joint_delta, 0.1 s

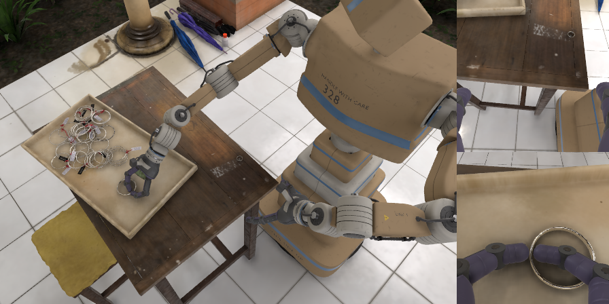R joints 60 24 -36 45 -23 -32 141, 726 -361 14, 79 -3 -61, -3 -100 0, 3, tips 0 -12 131, 0 8 131. L joints 88 20 -66 72 -72 18 150, 478 19 152, -2 -73 -68, -100 -5 8, 126, tips 0 75 146, 0 -74 146. Torso joints 379. Camera 841 287 1045, -37 -43 -82, -72 69 -3

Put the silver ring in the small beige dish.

R500500500500500500500511t500495500i500507500 Lt500500500i500500500
